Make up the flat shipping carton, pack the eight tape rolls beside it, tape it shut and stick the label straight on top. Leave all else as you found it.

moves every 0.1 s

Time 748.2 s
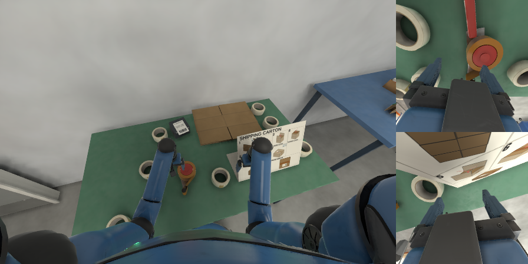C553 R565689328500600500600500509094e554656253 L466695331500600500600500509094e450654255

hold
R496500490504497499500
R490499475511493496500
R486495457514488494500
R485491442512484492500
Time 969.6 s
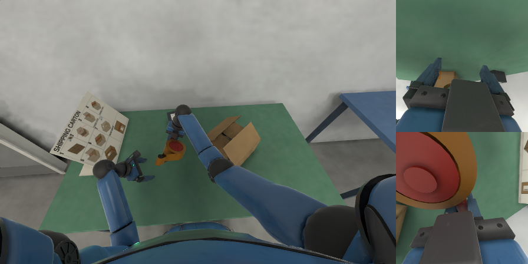C553 R462677366461592491409463518026e521630300 L436683325543583537446490584094e446656235

R528470516476525513500
R528469516476525512500
R527470516475525511500
R527471516475525509500
R528471516475525508500
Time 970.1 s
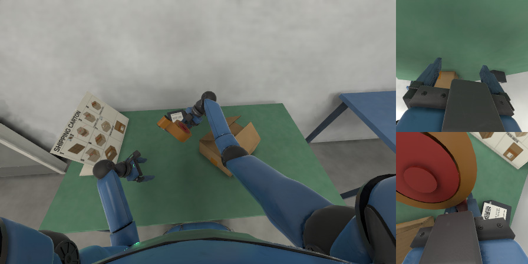C553 R475663375438575478436467569026e534625311 L436683325543583537446490584094e446656235

R527471516474524508500 L505498501
R527472515473523507500 L527488509499501499500
R528473515473522507500 L551477517497502498500
R530475514472522506500 L563472521496503498500
R530475514471521506500 L565472522497502498500
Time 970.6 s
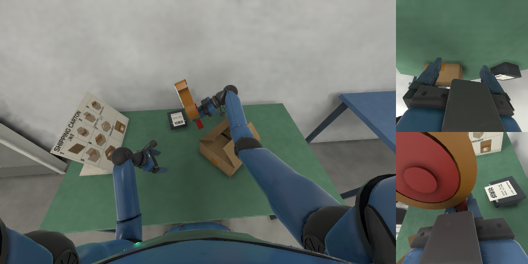C553 R492647385417552478481512597026e546620318 L458673333545583532448495586094e445656240

R530477513470520506500 L564472522497501498500
R531478512470519506500 L564471521497500497500
R532481510470517506500 L564471521497500497500
R534483508469516507500 L565472521497499498500
R535484508469516507500 L565473520496498498500
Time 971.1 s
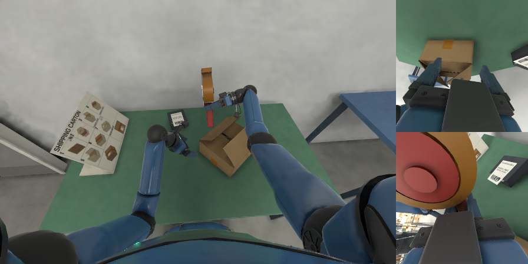C553 R510637391406529484508566574026e558616321 L493659345548583527448502585094e450653260

R537486508469515507500 L566473520497498498500
R537488506469514508500 L566476520498497499500
R537489505468513509500 L567479520499497500500
R537490505468512511500 L568484519502499502500
R538490505469512512500 L564488517504500504500
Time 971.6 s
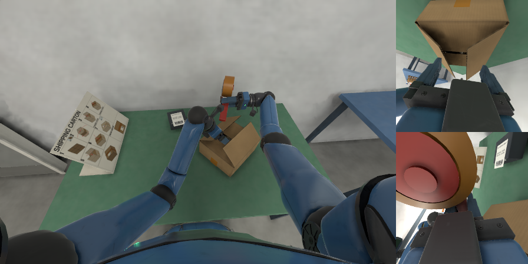C553 R529632395400509496508597524026e570615320 L526649356546584527445504583094e468642280

R538491505470512512500 L539493509503500503500
R538492505470511513500 L513497502
R536492505470510514500
R535492506470510515500
R535494506471510516500
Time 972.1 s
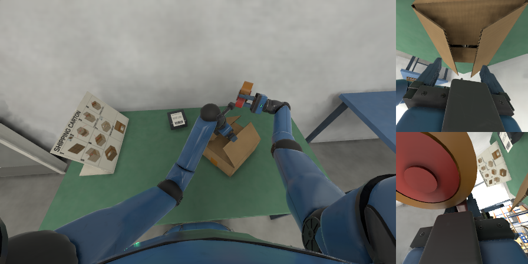C553 R550628399403488519482591464026e580618315 L536647358544585529445500583094e474638283

R535495507472511517500
R534496507472510519500
R532496506472510520500
R527497506472510520500
R522498506473509520500
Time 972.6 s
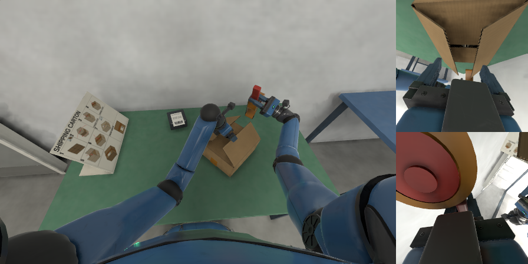C553 R570627404418474551442540429026e582628304 L536647358544585529445500583094e474638283

R515498505474509521500
R510499504475508520500
R505500501485505513500
hold
hold
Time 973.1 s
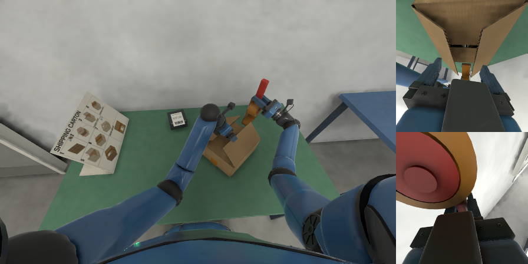C553 R574627405430474567430503428026e578637295 L536647358544585529445500583094e474638283

R499498500
L500501500
L499512499
L499523498
L499526498
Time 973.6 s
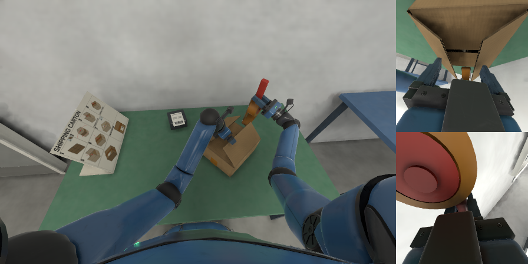C553 R574627405430474567430503428026e578637295 L536653358544585529445500583094e473639281

L499524499
L499523500
L499524500
L499525499
L500524499500502499480
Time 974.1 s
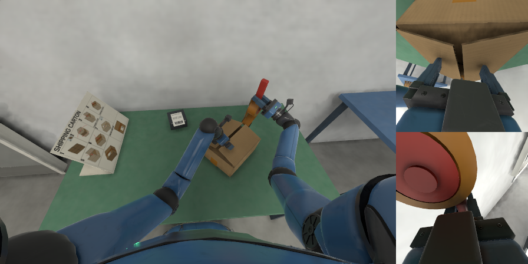C553 R574627405430474566431503428026e579637295 L536667358545585529445500584094e471642277

L500516499502511493500
L499508499504520487500
L499504499504524485500
L499503498504525484500
L498502498505525483500
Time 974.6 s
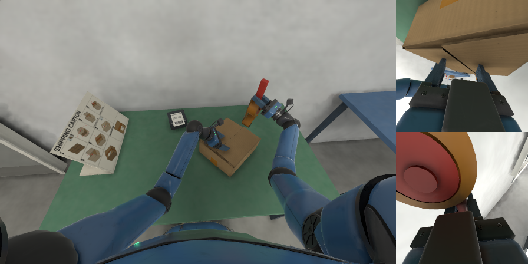C553 R574627405430474566431503428026e579637295 L536670358569571515476503597074e464644277

L498502498505524484500
L499506498503515490500
L499510499
L500509498
L499509497499501502500
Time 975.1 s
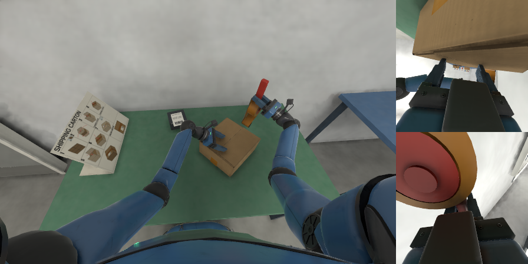C553 R574627406430474566431504428026e579637296 L535671358582557501499500600074e461643282

hold
L500509500
hold
R500502501 L500510499
R500515501497500502500 L499512497
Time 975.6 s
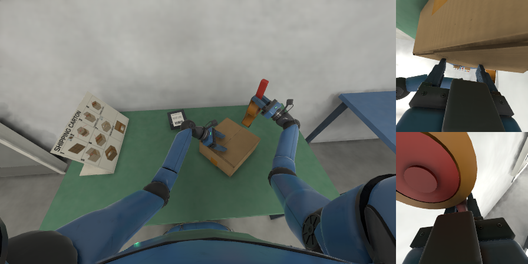C553 R574627406430474566431504428026e579637296 L535671358582557501499500600074e461642282

R501528501495500504500 L499515496500499502500
R501532502495500504500 L499516497
R501528502495500504500
R495517497
R490506492
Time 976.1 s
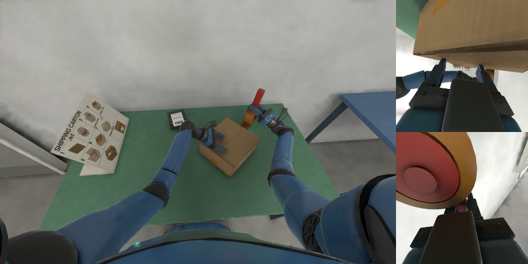C553 R573641404432475568430494428027e578638295 L535671358583556502498500600074e461643282

R491499494 L499516498
R495496497
R498489500497500503500
R499483501
R499479501496500504500
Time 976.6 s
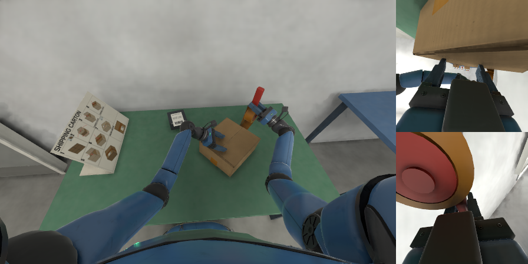C553 R571635402431475568430496428027e576641292 L535671358583556502498500600074e461643282

R498479501497500503500
R494480497500500500500
R490482492504500496500
R485485487507499494500
R482486484509499492500
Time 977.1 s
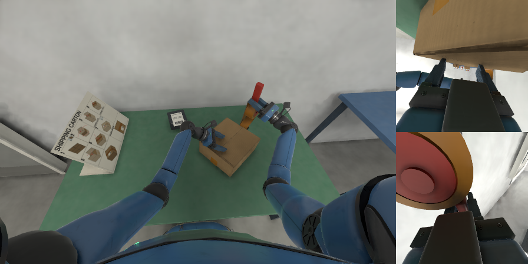C553 R566625398429475566431509429027e574643288 L535671358583556502498499600074e461643282

R479490481510500491500
R478495480510500491500
R480499482506499494500
R482502484502499497500
R482504485
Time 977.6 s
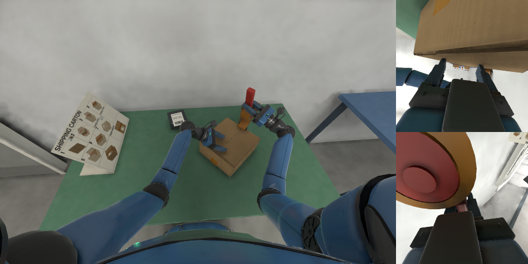C553 R557622388426476562433528431027e568649280 L535671358583556502498499600074e461643282

R482505484499500501500 L500515499
R483505484 L500510499
R483505485498500501500 L499503500499500503466
R485505488 L494492505500498501500
R488505490 L487483513500496499500
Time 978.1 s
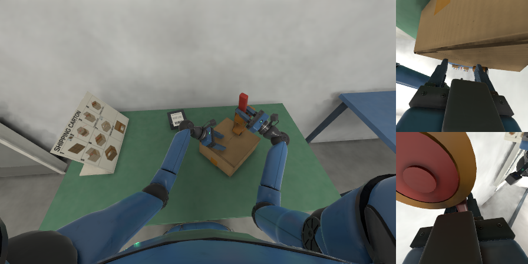C553 R546622377426475563433528432026e562653268 L533668358582557503496500600059e460643281

R490505490 L476487523500493495500
R490505490 L467499529501490492500
R490505490499500500500 L469509527501491492500
R488505489500500499500 L478514521501493495500
R480507481502500497500 L489517512500496497500
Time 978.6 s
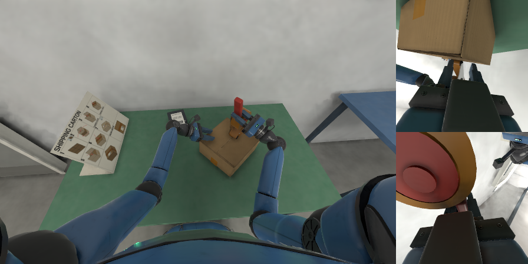C553 R540622370426475562433531432026e559655261 L519670371587547516481500598040e455643283

R472509471504500494500 L497517503500499499500
R467510466505499493500 L499516499
R467511467505499494500
R467511470505500494500 L500516499
R467511471505500493500
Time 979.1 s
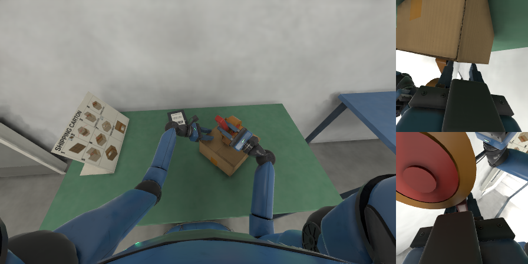C553 R522625352422477559439550439026e553656244 L518670373588544517481499598040e454643285

R467512470505499493500
R467513470505500493500
R467514469506500493500
R468514469505499494500
R471512473503499495500
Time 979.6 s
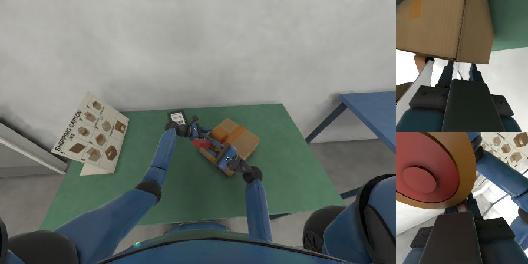C553 R504630333419481555448568448026e553653224 L518670373588544517481499598040e454643285

R474511477502500496500
R477509479502500498500 L501519499
R479508481501500498500 L501521498
R487504489 L500522497
hold
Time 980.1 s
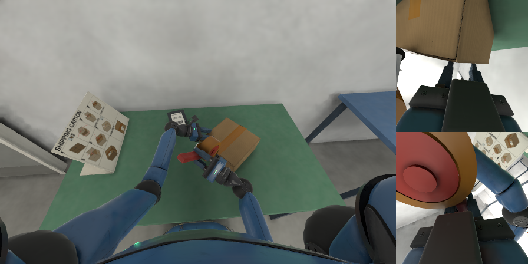C552 R494633323418482555451571450026e562649214 L518670373589543518481499598040e454643285

hold
hold
hold
hold
R500501505
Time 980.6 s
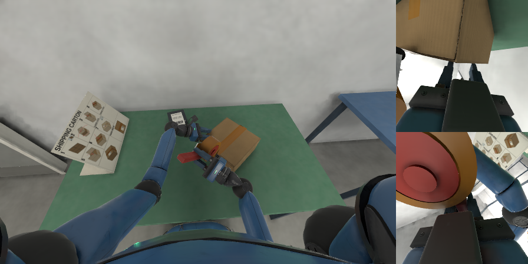C553 R494633323418482555451572450026e562650214 L518670373589543518481499598040e454643285

R501501507501500499500
R501501507
L501522498
hold
hold
R496515500504501495500
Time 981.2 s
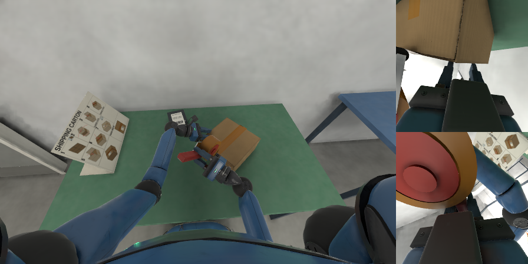C553 R494633324418482555451572451026e561650215 L518670373589543518481499598040e454643285

R493527499508501492500
R500520505506500494500
R508507512503500496500
R508501512
R504501509
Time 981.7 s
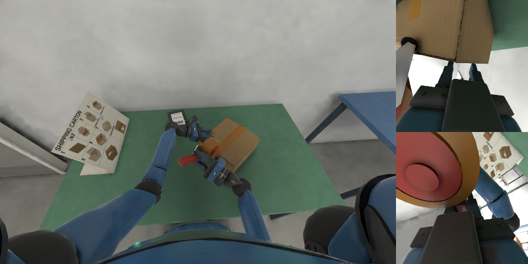C552 R494640325417484553457579456027e561650216 L518670373589543518481499598040e454643285

R497503501503501497500
R491508494
R493512496502500497500
R498515501502500497500
R502512505503500497500
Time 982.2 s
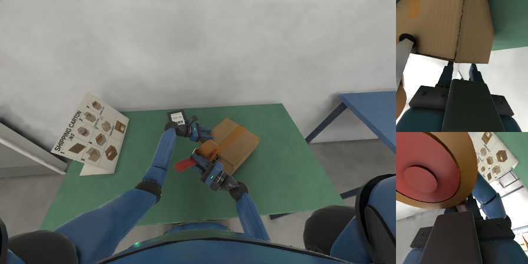C553 R491645322417485554459582459027e563650215 L518670373589543518481499598040e453643285

R504510508503500497500
R505511509
R505514509
R506514509
R506512509501501498500
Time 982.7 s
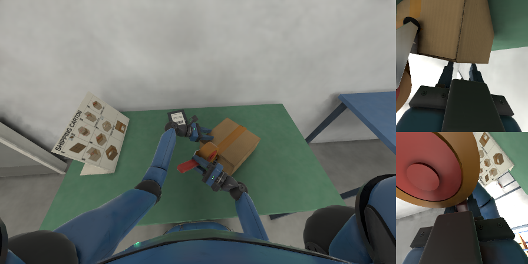C552 R493651324416485553460582460027e561650217 L518670373589543518481499598040e454643285

R510501513497501502500
R515489519492501508500
R518485522490501510500
R519485522490501510500
R519485522489501511500
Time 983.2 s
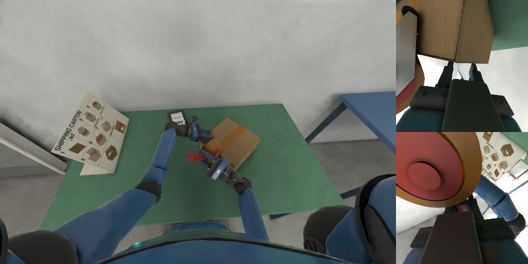C553 R499646330419481556448566446028e557652219 L518670373589543518481499598040e454643285

R517486520490501510500
R504482508493501507500
R492476496495501505500 L501519499
R493465495496500504500 L496503503
R499455501497500504500 L489486505
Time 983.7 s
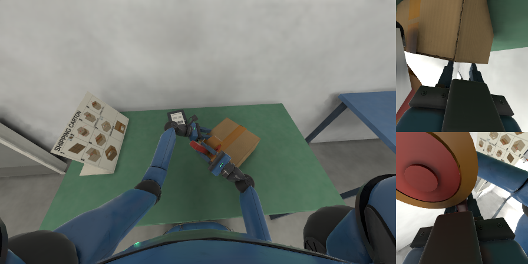C553 R500635331422479559439549438027e557651218 L518670373588544517481499598040e453643285

R501450504497500504500 L475480499
R501453502497500503500 L459485489
R501471499499500502500 L452492483
R500490498 L455493483
L473496489
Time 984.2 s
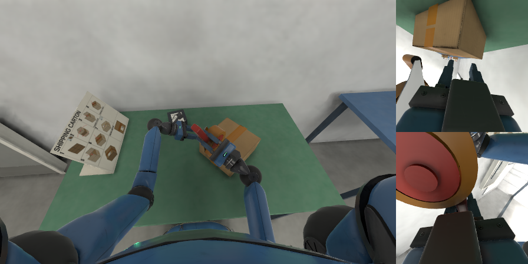C553 R501615332424477561436543436026e557652220 L499663368587547517481500598040e446646278

hold
hold
hold
L499500499
R499499499
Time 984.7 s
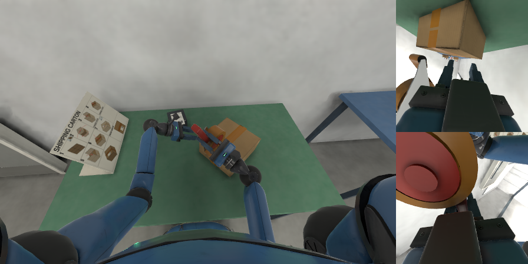C553 R501615331424477560436542436026e557652220 L495663366587547516481500598040e445646277

R499499498
R499498497 L500500500
R499498496
hold
hold
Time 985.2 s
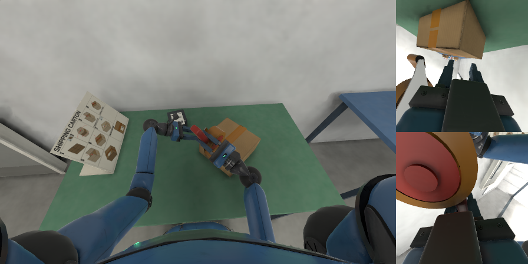C553 R501615330424477561436542436026e557652219 L495663366587547516481500598040e445646277

L497471508506494501500
R498501500502498497500 L492442515511488503500
R488513504510490487500 L488432513514490506500
R479527509519481476500 L483434507516495509500
R477535513523476471500 L474439501518502512500
